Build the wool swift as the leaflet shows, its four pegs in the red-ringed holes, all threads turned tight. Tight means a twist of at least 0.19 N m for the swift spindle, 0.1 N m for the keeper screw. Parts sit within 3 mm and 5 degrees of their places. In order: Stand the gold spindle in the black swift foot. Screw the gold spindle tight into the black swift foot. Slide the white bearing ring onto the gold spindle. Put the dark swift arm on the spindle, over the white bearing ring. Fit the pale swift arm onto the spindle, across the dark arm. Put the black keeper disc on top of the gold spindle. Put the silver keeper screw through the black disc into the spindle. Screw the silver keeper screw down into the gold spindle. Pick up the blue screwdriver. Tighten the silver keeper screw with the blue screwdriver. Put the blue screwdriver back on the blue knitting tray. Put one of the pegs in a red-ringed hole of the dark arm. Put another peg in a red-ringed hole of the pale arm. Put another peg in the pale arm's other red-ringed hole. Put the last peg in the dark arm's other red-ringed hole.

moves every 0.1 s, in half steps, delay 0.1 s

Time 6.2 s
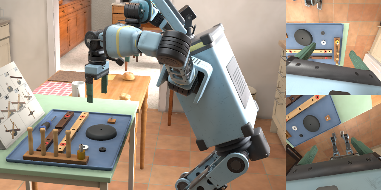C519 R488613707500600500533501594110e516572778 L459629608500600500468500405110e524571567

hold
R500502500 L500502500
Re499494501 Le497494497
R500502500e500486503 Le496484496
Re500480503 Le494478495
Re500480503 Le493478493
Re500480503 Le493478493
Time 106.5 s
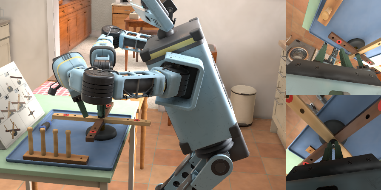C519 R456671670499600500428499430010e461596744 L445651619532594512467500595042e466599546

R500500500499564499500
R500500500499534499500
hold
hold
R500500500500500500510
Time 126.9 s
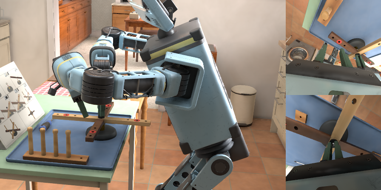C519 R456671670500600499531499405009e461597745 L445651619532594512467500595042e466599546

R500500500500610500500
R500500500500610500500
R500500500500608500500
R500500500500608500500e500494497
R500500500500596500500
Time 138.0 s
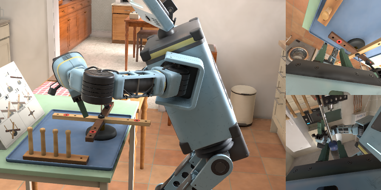C519 R457642668501479402600502501026e504659780 L445651619532594512467500595042e466599546

R496504502501536496500
R496504502500526497500
R499504501
hold
R499504501501504499500
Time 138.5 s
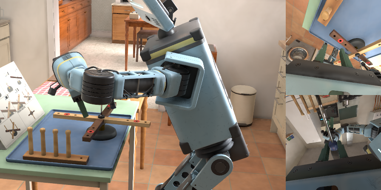C519 R457642668479479404598501478026e513661783 L445651619532594512467500595042e466599546

hold
hold
R500486500 L480502495
R497468500 L456502489
R486454501507502498500 L434504483
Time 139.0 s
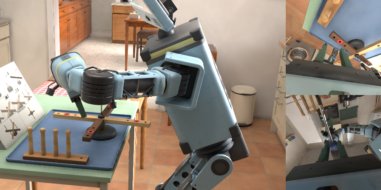C519 R456642668478482404597500477026e512660784 L442651618533594511467500595042e466599547

R473466500517500496500 L421504479
R458490502525498493500 L421506479
R446508502532498492500 L429504483499500501500
R442516504536498493500e437392507 L431504483e479496529
R437520507539496493500e442398495 L428504480e476494535
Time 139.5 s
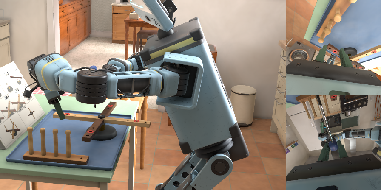C519 R444636669479506402598500478026e494632790 L420653613533594511467500595042e460600555

R432526509544496491500e443400483 L421504479e474500544
R424532512549498491500 L414504478e470504554
R420540513552498491500 L414506478e467506562
R419544518553496492500 L430506482e474506558
R422546520553496492500 L451506488e481502548
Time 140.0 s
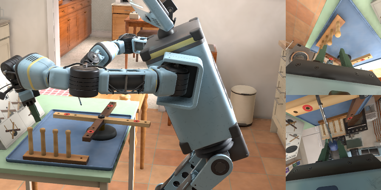C519 R426645672484545412598500482026e481611784 L400654607533594511467500594042e453601567

R423546524553496492500 L474500493e488502527
R425554529553496492500 L491500498e498502509
R425556531554496495500
R426558536552496496500
R432566538549496496500 L500502500
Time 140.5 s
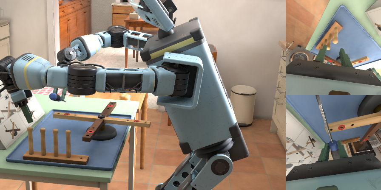C519 R403661681493586449599500486026e465598758 L396654606532594511467500595042e450601573

R439574537545498495500
R456582530534498496500
R472584518521498498500
R488582510510498501500
R497574503
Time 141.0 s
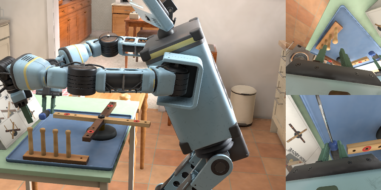C519 R393680688497596474599500488026e459605741 L396654606532594511467500595042e450601573

R500556500500500500500
R500534500
R501520499
R501518499
hold
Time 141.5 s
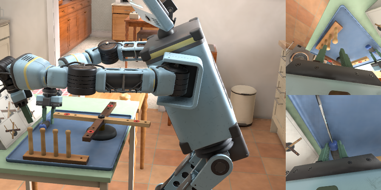C519 R393692689497597474599500488026e459614737 L396654606532594511467500595042e450601573

R500504500500500500510 L500500500
R500502500500500500508
hold
hold
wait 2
L500522503
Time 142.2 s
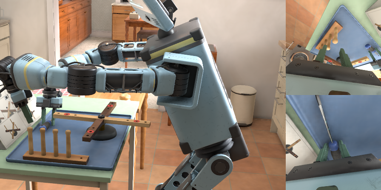C519 R393692689497597474599500488034e459615737 L396654606532594511467500595042e450601573

L500546506
L500558506
L500556503
L500542500
L500526500
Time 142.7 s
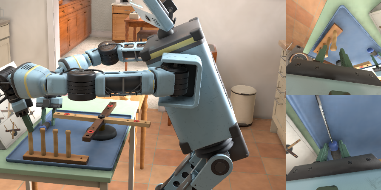C519 R393692689497597474599500488034e459615737 L396666607532594511467500595042e450608574

L500512500
hold
hold
L500500500500500500460
L500500500500500500460
L500500500500500500460
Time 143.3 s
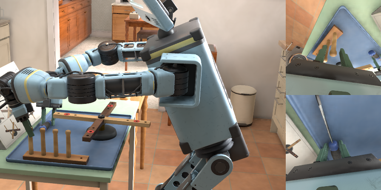C519 R393692689497597474599500488034e459615737 L396669607532594511467500595042e450609574

L500500500500500500472
hold
hold
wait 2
R500476500 L500476500
R501450501 L501452501e500472497
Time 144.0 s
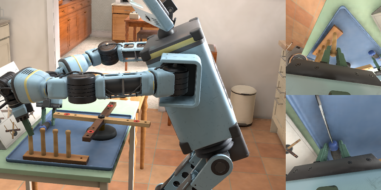C519 R393691689497597474599500488034e459614738 L396667607532594511467500595020e450608574

R507432510 L505432507e504458496
R518430522503500500500 L511426515
R534436545e517434567 L521426533
R552454567506502500500 L533440552
R560464580507502498500 L546462572
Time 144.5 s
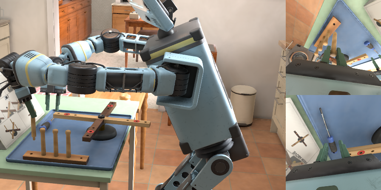C519 R400674698496597477599501487034e463598753 L400649614532594511467500594020e451599572

R564466581507500498500 L552480583
R564468581507498498500 L556494587e498492509
R564468581507498498500 L556498587e494488519
R563470582508500497500 L555500588
R561468581507500498500 L556500590
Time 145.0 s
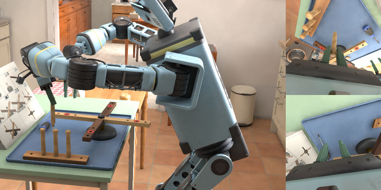C519 R418664720497599484599501488034e477586775 L415646638532594511467500595020e450596576

R563470582507500498500 L556500587
R563468579507500498500 L555498588e489492542
R563468579508500497500 L555500588e489490547
R563468582508500497500e575506561 L556500587e490494553
R561468581507498498500e579524562 L555498588e491496557
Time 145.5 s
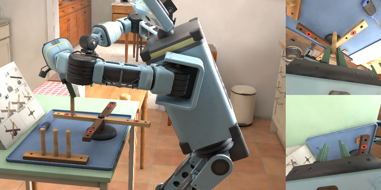C519 R435656742498600490599501488034e497584792 L431646662532594511467500595020e448595587

R561470581507498498500e580530557 L555500588e491500560
R561468581507500498500 L555498588e494498565
R563468579507500498500 L556500587e497494571
R561468578507500498500e579536535 L555500588e502494572
R556470575507500498500 L553500587e505496575
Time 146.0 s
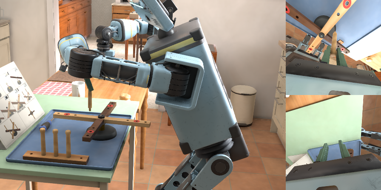C519 R453647763498600496599501489034e520592805 L446646687532594511467500595020e447594606

R544478562507500498500 L552500583e507498575
R530484541 L549500577e511496570
R515492519 L539500563
L529500548
L520500535
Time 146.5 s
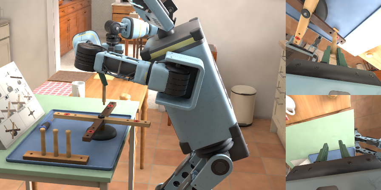C519 R461643773499600499599501489034e529597808 L458645705532594511467500595020e449593621

L515500525
L511500518
L508500512
hold
hold
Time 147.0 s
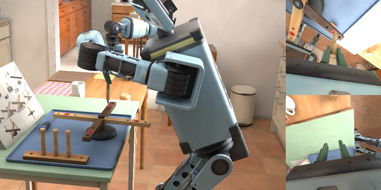C519 R460644773499600499599501489034e529597808 L461646710532594511467500594020e451594627

R500498500
hold
hold
hold
L507498498
L514498497
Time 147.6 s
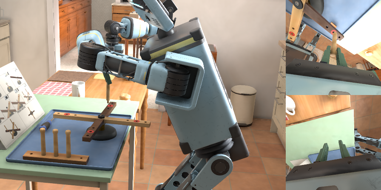C519 R460643773499600499599501489034e529597808 L461646710532594511467500594020e451594627

L514500497
L510500498
hold
hold
hold
L500508500
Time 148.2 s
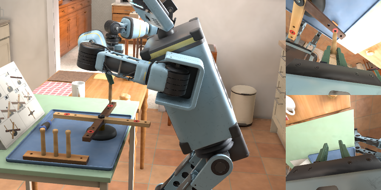C519 R460643773499600499599501489034e529597808 L464645710532594511467500594020e451594627

L500514500e500500500
L501516501
R500500500 L500512500
L500510500
L500508500
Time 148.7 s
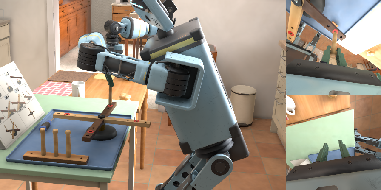C519 R460643773499600499599501489034e529597808 L464649710532594511467500595020e451595627

hold
L500502503
L500502500
L498502496
L498502496
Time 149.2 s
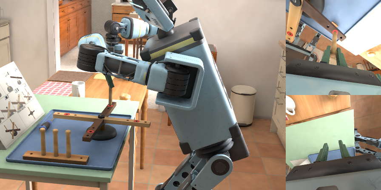C519 R460643773499600499599501489034e529597808 L464650710532594511467500595020e451595627

L500504500
hold
hold
hold
L500504500
L500508500
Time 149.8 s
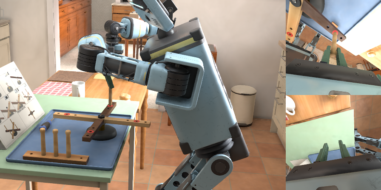C519 R460643773499600499599501489034e529597808 L464650710532594511467500595020e451596627

L499508501
L494504500
L492502500
L492502500
L493504502
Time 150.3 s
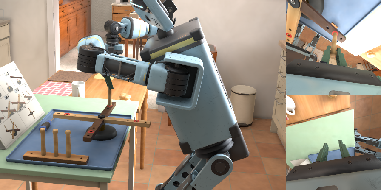C519 R460643773499600499599501489034e529597808 L463652710532594511467500594020e450597627

L493504502
hold
hold
hold
L500500500500500500521
hold
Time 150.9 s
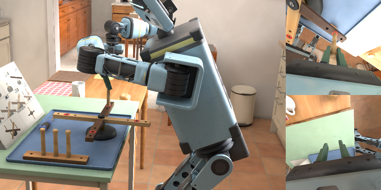C519 R460643773499600499599501489034e529597808 L462652710532594511467500595020e451597627

hold
hold
L499488499
L497466497
L492448485e501466484
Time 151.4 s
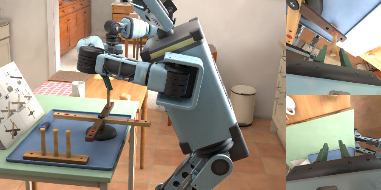C519 R460643773499600499599501489034e529597808 L461652710532594511467500595041e451597627

L483440463
L471454440
L460480420
L452502407e486502411
L452512404e491504413
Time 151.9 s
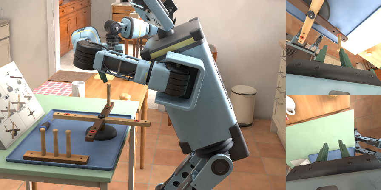C519 R460643773499600499599501489034e529597808 L454640695532594512467499594041e448591610

L454514406e495508417
L452514407e498516422
L452514407e504512422
L454514406e507512428
L454516406e510514430
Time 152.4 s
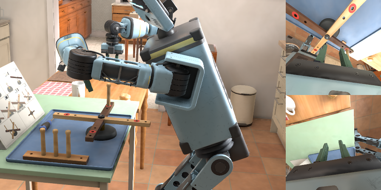C519 R460643773499600499599501489034e529597808 L442643672532594512467500594041e447593592

L452516407e513510436
L452516407e516510438
L452512407e517510443
L454514406e516510450
L451516406e517510455
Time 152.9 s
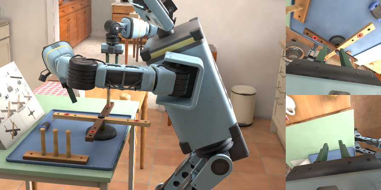C519 R460643773499600499599501489034e529596808 L428648646532594511467500595041e451597573

L451516406e517512458
L452514407e517508464
L454514409
L454512411
L461516421
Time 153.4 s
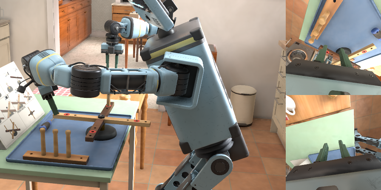C519 R460643773499600499599501489034e529596808 L415651620532594511467500595041e455599562

L469508442
L482504467
L494502486
hold
hold
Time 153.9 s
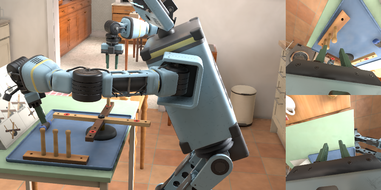C519 R460643773499600499599501489034e529596808 L408654606532594511467500595041e456602560

hold
hold
L499500501
hold
L499500501
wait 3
L503522500
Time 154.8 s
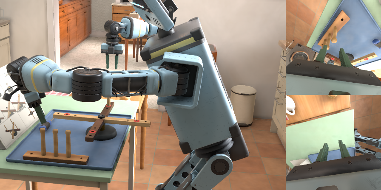C519 R460643773499600499599501489034e529596808 L408654606532594511467500595041e456602560

L503546500e500514497
L501558499e497520500
L500554500e500522500
L499542501e497518503
L500528500
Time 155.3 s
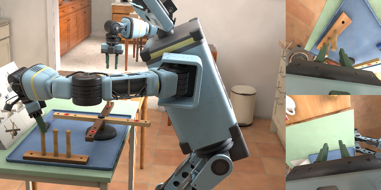C519 R460643773499600499599501489034e529597808 L408665606532594511467500595041e456606560

L500514500
hold
hold
L500500500500500500460
hold
hold
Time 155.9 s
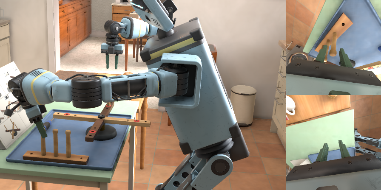C519 R460643773499600499599501489034e529597808 L408669606532594511467500595034e456608560

hold
hold
hold
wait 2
L500476500
L500450500
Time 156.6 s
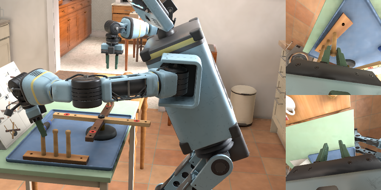C519 R460643773499600499599501489034e529597808 L408668606532594511467500595020e456608560

L503430503
L509422505e506460497
L519420512
L531426523
L555448537
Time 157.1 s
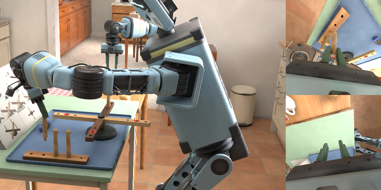C519 R460643773499600499599501489034e529596808 L411648608532594511467500595020e457599559

R500500500501500501500 L573462551
L584482556e511486485
L587494559
L589500560
L588500561
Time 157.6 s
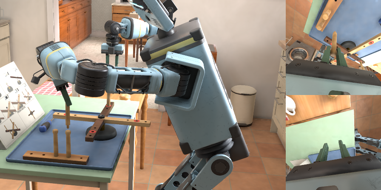C519 R461644773499600500599501489034e529597808 L432641622532594511467500595020e460595555

R500500500 L588502561e496494507
L588502561e493486513
L588500561
L588500561
L588500561
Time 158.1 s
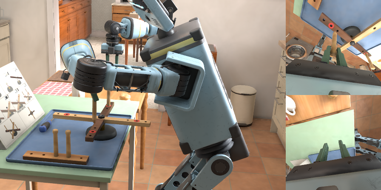C519 R461643773499600500599501489034e529597808 L456641639532594511467500595020e459593558

L587500559e479484546
L586500560e478478553
L586500560e477480563
L586498560e477482569
L582500556e482478573
